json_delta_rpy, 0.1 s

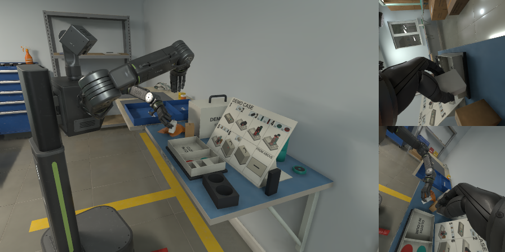R 324 -401 1150, 10 17 -98, 54 82 20, 0, tips 12 38 103, 19 44 106, 3 44 105, -10 42 102, -23 44 92. L 457 -210 906, 51 -60 -61, 75 67 -3, 44, tips 13 -5 105, 19 -61 106, 5 -62 105, -8 -35 48, -18 -34 44. Base. Camera -259 -1160 1357, 62 70 -36, 75 -66 3

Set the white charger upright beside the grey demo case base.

{"right": {"position": {"x": -4.6, "y": -0.3, "z": -7.2}}, "left": {"position": {"x": -1.1, "y": -2.2, "z": -11.5}, "rotation": {"roll": -1.5, "pitch": -0.9, "yaw": -3.0}, "grip": 0.36}}
